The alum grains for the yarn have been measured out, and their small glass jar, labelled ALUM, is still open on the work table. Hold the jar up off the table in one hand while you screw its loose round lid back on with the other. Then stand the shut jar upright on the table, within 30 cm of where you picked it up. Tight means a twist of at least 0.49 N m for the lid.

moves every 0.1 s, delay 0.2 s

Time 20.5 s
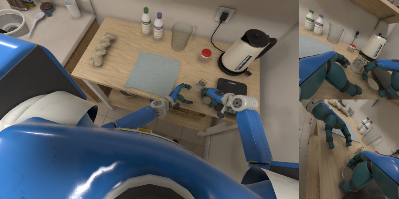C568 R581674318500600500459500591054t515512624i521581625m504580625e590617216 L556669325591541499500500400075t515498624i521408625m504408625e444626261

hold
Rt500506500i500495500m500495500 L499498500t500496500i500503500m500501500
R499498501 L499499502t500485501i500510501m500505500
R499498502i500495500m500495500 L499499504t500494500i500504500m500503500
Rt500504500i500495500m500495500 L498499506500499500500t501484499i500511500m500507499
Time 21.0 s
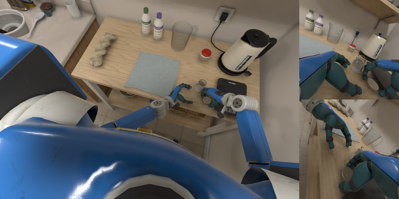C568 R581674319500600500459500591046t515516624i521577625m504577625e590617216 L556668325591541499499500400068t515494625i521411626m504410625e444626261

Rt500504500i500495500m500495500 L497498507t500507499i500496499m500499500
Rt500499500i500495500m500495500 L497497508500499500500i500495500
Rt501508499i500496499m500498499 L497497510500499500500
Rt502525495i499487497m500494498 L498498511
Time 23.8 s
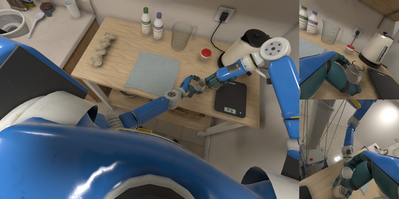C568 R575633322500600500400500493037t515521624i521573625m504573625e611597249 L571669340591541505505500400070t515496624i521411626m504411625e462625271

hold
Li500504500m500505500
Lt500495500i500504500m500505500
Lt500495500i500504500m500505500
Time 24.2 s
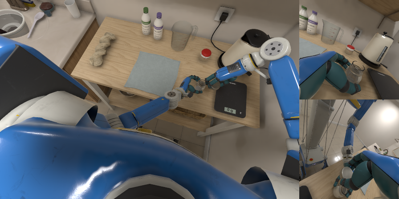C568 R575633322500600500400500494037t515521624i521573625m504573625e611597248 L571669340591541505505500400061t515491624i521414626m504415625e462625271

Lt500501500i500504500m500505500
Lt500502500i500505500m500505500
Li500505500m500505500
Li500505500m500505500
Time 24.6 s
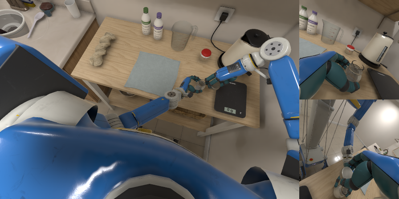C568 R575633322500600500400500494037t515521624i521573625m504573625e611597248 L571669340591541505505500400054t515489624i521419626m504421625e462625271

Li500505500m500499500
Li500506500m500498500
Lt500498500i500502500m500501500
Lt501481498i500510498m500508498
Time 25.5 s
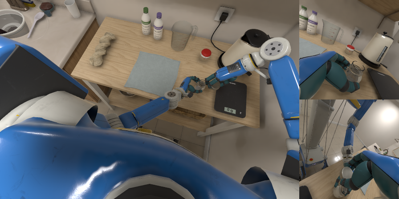C568 R575633322500600500400500494037t515521624i521573625m504573625e611597248 L571669340591541505505500400046t515487624i521425625m504426625e462625271

hold
hold
hold
hold
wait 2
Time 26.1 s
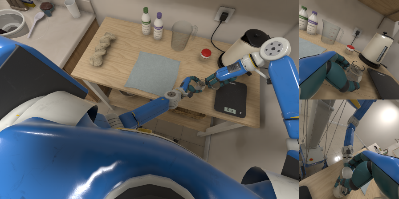C568 R575633322500600500400500494037t515521624i521573625m504573625e611597248 L571669340591541505505500400046t515487624i520426625m504426625e462625271

R498498500500499500500
R494498500500496500500 L499497499
R490497500500491500500 L499492499e493500508
R485496501500483500500 L497481498e481501517
R482494502501475500500e497488527 L492469494501500499500e471501520
R477495503500468500500e501477535 L477462482e457501510
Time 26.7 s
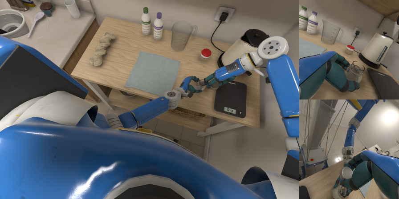C568 R572632322500600500402500482037t515521624i521573625m504573625e609596252 L571666339591541505506500400046t515487624i519426625m504427625e458625274

R474495503500463499500t502529491i499481495e502467541 L464461469e448500496
R473496502500461499500t503533489i499478494m501488497e497465545 L460471464e452500481
R473497501500461500500t503537486i499475492m501487496e492466544 L466482469e465499475
R478500501500466500500t504538485i499474491m501486495e490470538 L480493481e482499481
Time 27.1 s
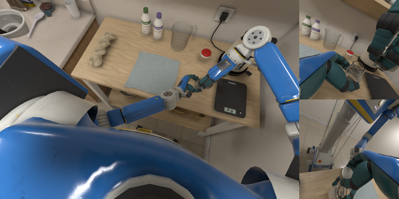C569 R564631323500600500418500443037t515521624i521573625m504573625e609586267 L561654331591541505506500400046t515487624i519426625m504427625e440625273

R484503502500473500500e489475531 Le493500492
R490506501500483500500e491486519 L499499499
R494507501500491501500
R497504499t504532489i498479494m500488496
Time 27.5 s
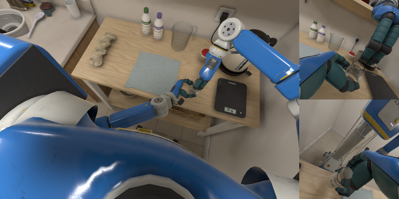C568 R557632324500600500449500414036t514521624i522572625m505573625e607576280 L555651325591541505506501400046t515487624i519426625m504427625e436625268

R499501498t503527492i498483495m500490497 Lt503456486m500515496
hold
L500498499
hold
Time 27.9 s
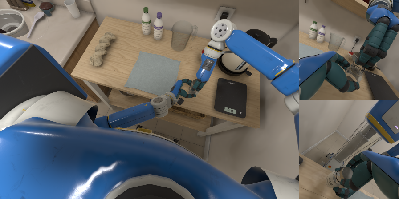C568 R556634324499600500453500412037t514521624i521572625m505573625e605576280 L555651325591541505505501400046t515487624i519426625m504426625e435625268

hold
hold
hold
hold
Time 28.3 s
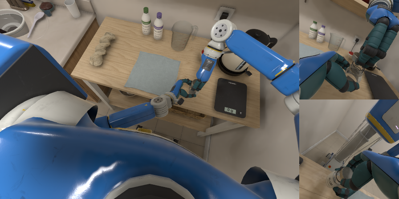C568 R556634324499600500453500412037t514521624i521572625m505573625e605576280 L555651325591541505505501400046t514487624i519426625m504426625e435625268

R501500499
R503501499500500501500
R505502499500500502500
R505502499500500503500
R502503498
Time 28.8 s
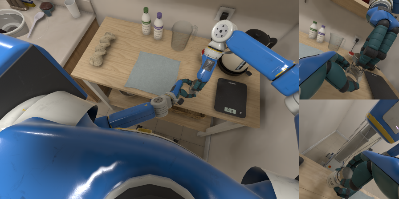C568 R557635324498600500453499412037t514521624i521572625m505573625e606577279 L555651325591541505505501400046t514487624i519426625m504426625e435625268

R500503498
R499504499t504527492m500490497
R499504499
R499504499
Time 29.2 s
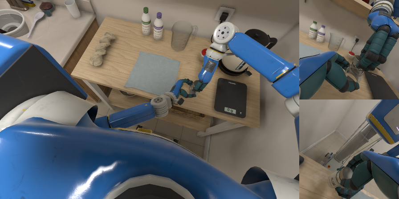C568 R558637324496600500453498412037t515521624i521572625m504573625e606577279 L555651325591541505505501400046t514487624i519426625m504426625e435625268

R499503499
R498502500
hold
R498499499
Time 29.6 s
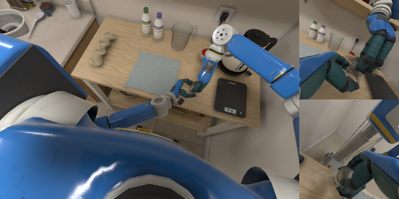C568 R557638324496600500453498412037t516521624i521573625m504573625e605578279 L555651325591541505505501400046t514487624i519426625m504426625e435625268

R499499497
R500499497
R501499498
R502499499
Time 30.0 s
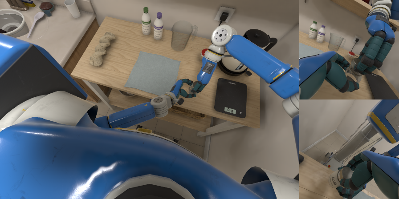C568 R557639324496600500453498412037t516521624i521573625m504573625e606578278 L555651325591541505505501400046t514487624i519426625m504426625e435625268

R501500500
R500500501
R498500501
R498500500
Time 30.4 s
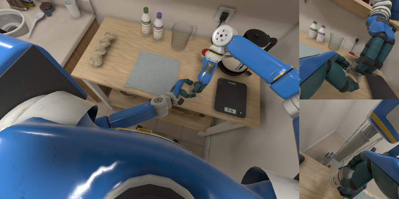C568 R558639324496600500453498412037t516521624i521573625m504573625e605578278 L555651325591541505505501400046t514487624i519426625m504426625e435625268

R498502498
R499503498
R499504498
R499504499
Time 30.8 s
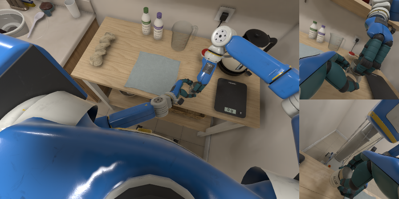C568 R558640324496600500453498412037t516521624i521573625m504573625e605579278 L555651325591541505505501400046t514487624i519426625m504426625e435625268

R499505499t502528492i499482495 L500498499
R499504499t502532489i499479494m500488496
R499498499t503537487i499475493m500487496 L499498499500500500500
Rt503538486i499474492m501486496
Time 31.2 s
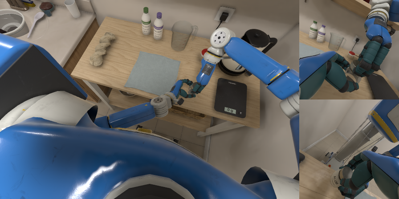C568 R557642324496600500453498412037t516521624i521573625m504573625e605580278 L555652325591541505506500400046t512487624i519426625m503426626e436625268

hold
hold
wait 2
R499499499499509500500t502536487i500476493m500487496
R499499498499519500500t501529491i500481495m500490497
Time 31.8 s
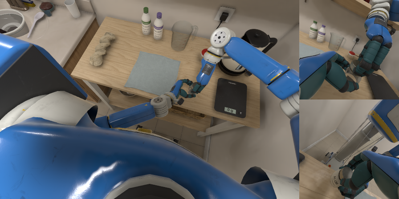C568 R557641324496600500453498412037t516521624i520572625m504573625e605579278 L555652325591541505506500400046t513487624i519426625m503426626e435625268

R499499497500530500500t502527492i499483495
R499499497500537499500
R499499497500542500500
R499499498500543500500t505531490i499480494m501488496
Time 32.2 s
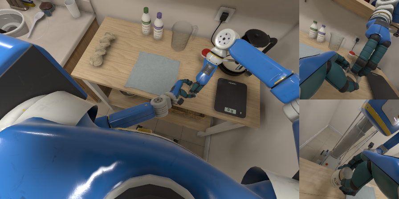C568 R557641324497600501425498434037t513521624i521572625m504574625e610582271 L555652325591541505505500400046t513487624i519426625m503426626e435625268

R499499498500542500500t505535488i500477493m501487495e518505466
R498499499499541500500t506538486i500475492m501485495
R498499499500537500500t505535488i499477493m500487496
R498499499500530500500t505538485i498475492m500485495
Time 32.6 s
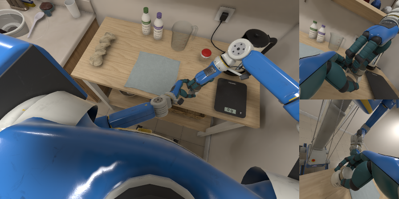C568 R557641324499600501401499486037t514521624i522572625m505573625e616584258 L555652325591541505505500400046t513487624i519426625m503426626e435625268

R498499499500517500500t505535488i498478493m500487496 Li501529491m500516494
R498499499500507501500t504528492i499482495m500489497
Rt504527492i499483495m500490497
Rt505529491i499482495m500489497
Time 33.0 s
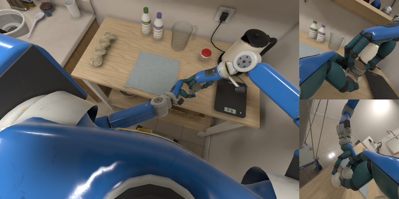C568 R556641324499600502401498514037t514521624i522572625m504573625e619585251 L555652325591541505506500400046t513487624i520426625m503426625e435625269

Rt505533489i499479494m501488496
Rt502517496i499489497m500494498
Rt499500500i499500500m499500500
Rt499498500i500502500m500502500
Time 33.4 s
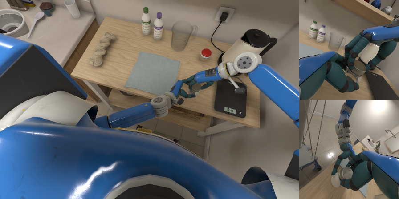C568 R556641324498600502401498514038t514520624i522572625m504574625e619585251 L555652325591541505505500400046t513487624i521426625m503426625e435625268

Rt500496500i500504500m500504500
Rt501490500i500510500m501511500
Rt501489500i500511500m500510500
Rt501494500i500506500m500505500
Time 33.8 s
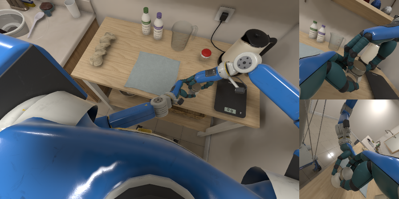C568 R556641324498600502401498514052t514513624i521580625m504581625e619585251 L555652325591541505506500400046t513487624i521426625m503426625e435625268

Rt501499500i500501500 Lt506456486m501515495
R500499500500489499500
R500499500500469499500m500499500
R500498501500452500500t500501500
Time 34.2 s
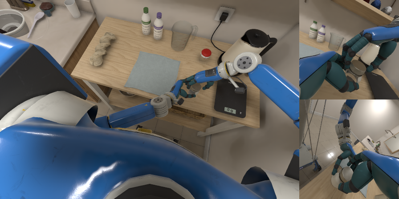C568 R557642324499600502400498510059t515510624i521583625m504584625e619585252 L555652325591541505506500400046t514487624i521426625m503427625e435625268

R500498501500446501500
R500498501500445501500
R499498501501445500500
R499498500501445500500e473486542
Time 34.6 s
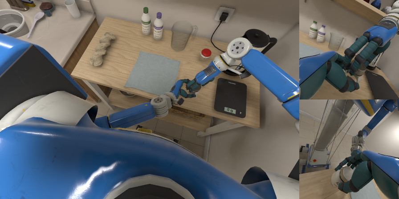C568 R557642324496600500422497437058t515510624i521583625m504583625e611583268 L555652325591541505506500400046t514487624i521426625m503427625e435625268

R499498500501444500500e475477542
R499498501500444500500e477467541
R499498502501445499500e478461539
R499498501501445499500e479464532
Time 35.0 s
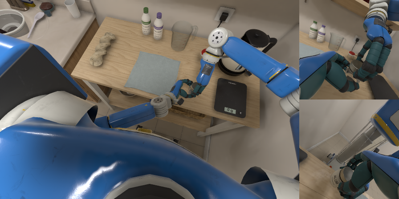C568 R557642325496600499479498402058t515510624i521583625m504583625e602575284 L555652325591541505506500400046t514487624i521426625m503427625e435625268

R499498501501445500500e481468525
R498498500500456500500
R499498499500477500500
hold
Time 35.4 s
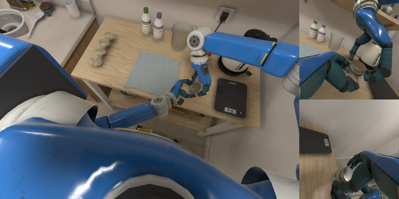C568 R557641325497600497548499412058t515510624i521583625m504583625e595562294 L555652325591541505506500400046t514487624i521426625m503427625e436625268

hold
hold
R497499496t500506500i500494500m500495500
R495499494
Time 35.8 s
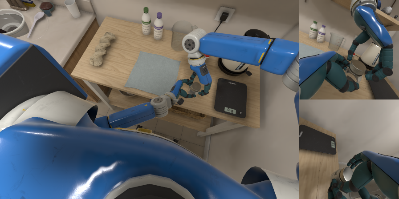C568 R557641325497600497553499415058t515510624i521583625m504583625e595562294 L555652325591541505506500400046t514487624i521426625m503427625e435625268

R495498495m500495500
R498498497t500504500i500495500m500495500
Rt500504500i500496500m500495500
Ri500496500m500495500
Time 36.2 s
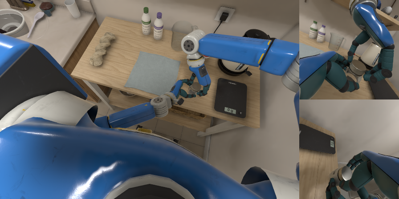C568 R556641324497600497553499415046t515516624i521577625m504577625e595562294 L555652325591541505506500400046t514487624i521426625m503427625e436625268

Rt500499500i500496500m500495500
Ri500501500m500495500
Rm500495500
Rm500495500
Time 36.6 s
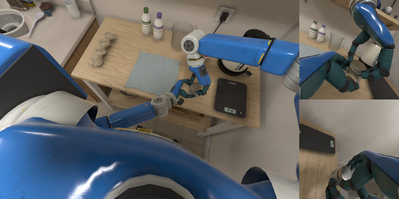C568 R556641324497600497553499415042t515515624i521575625m504570625e595562294 L555652325591541505506500400046t514487624i521426625m503427625e436625268

Rt501509499i499495499m500498499
Rt502525495i499484497m500494498
Rt503539488i499475493m500489495
Rt503538487i499476493m501487495
Rt503531491i499479494m501488496
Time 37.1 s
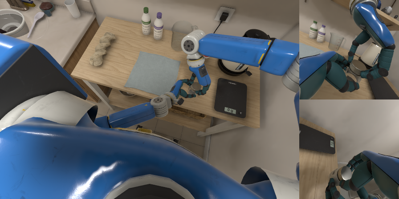C568 R556641324497600497553499415037t515519624i521573625m504569625e595562294 L555652325591541505506500400046t514487624i521426625m503427625e436625268

Rt503529492i499480495m501489497
hold
R499499499500505500500
R499499499500513500500
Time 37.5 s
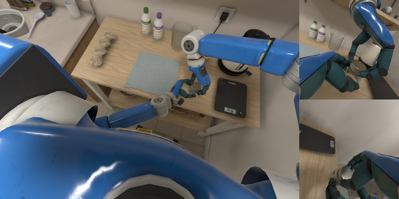C568 R556641324497600497553499415036t514519624i521572625m504569625e595562294 L555652325591541505506500400046t514487624i521426625m503427625e436625268

R499499499500524500500
R500499500500534500500e508506493
R500499499499540500500
R500499499499542500500
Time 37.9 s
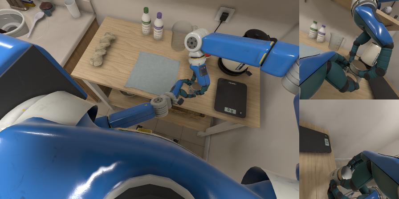C568 R556641324497600498526499403036t514519624i521572625m504569625e597564292 L555652325591541505505500400046t514487624i521426625m503427625e436625268

R500499499500542500500t504530492
R500499499500542499500t505534489i499477493m500488495e520505482
R500499499500539500500t505537487i499475492m500487495
R500499499499533500500t506541485i499472491m501485494
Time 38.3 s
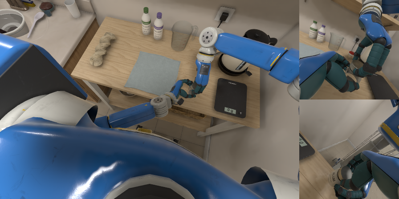C568 R556642324497600500463499407036t514519624i521572625m504568625e603567286 L555652325591541505505500400046t514487624i521426625m503427625e435625268

R500499499499523500500
R499499499500512500500
Rm500486495
Rt505536488i498478493m500489496
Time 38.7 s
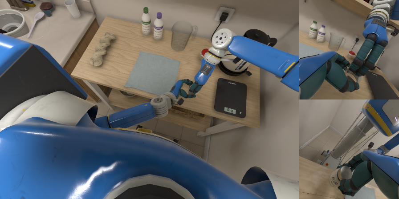C568 R556642325497600500438498421035t514519624i522571625m504568625e608569281 L555652325591541505505500400046t514487624i521426625m503427625e435625268

Rt505534489
Rt506538487i498476492m501488496
Rt506542484i499473491m501487495
R499499498
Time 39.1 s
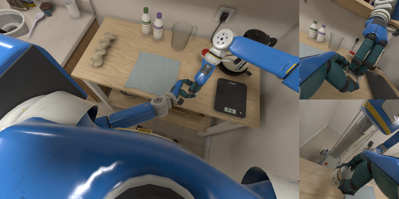C568 R556642325497600500439498421036t515519624i521572625m504568625e609569281 L555652325591541505505500400046t514487624i521426625m503427625e435625268

Lt506456486m502515495
Rt505538487i499475492m501488496
Rt505541484i498473490m501487494
Rm501487495
